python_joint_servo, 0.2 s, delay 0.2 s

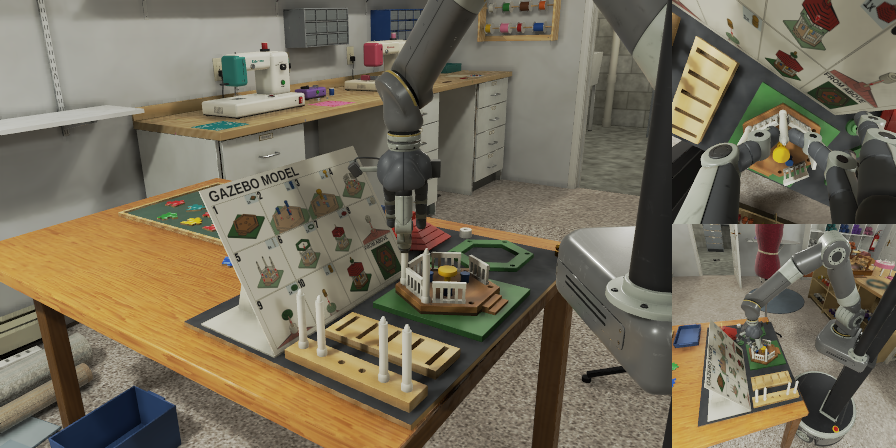R joints -60 31 -22 108 1 49 26, 451 345 138, 3 -1 -100, 99 -15 3, 8, tips 0 -17 175, 30 100 175, 0 15 178, -30 95 176. Torso joints 696. Base. Camera -574 468 527, 94 1 -33, -1 -100 -4
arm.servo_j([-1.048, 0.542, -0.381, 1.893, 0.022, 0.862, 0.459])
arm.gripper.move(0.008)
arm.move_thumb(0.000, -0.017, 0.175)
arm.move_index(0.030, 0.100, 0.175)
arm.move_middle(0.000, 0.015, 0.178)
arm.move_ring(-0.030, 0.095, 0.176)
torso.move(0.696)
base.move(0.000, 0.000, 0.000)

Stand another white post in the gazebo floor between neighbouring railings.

arm.servo_j([-1.046, 0.545, -0.380, 1.894, 0.025, 0.857, 0.460])
arm.gripper.move(0.000)
arm.move_thumb(0.000, -0.016, 0.175)
arm.move_index(0.030, 0.099, 0.175)
arm.move_middle(0.000, 0.014, 0.178)
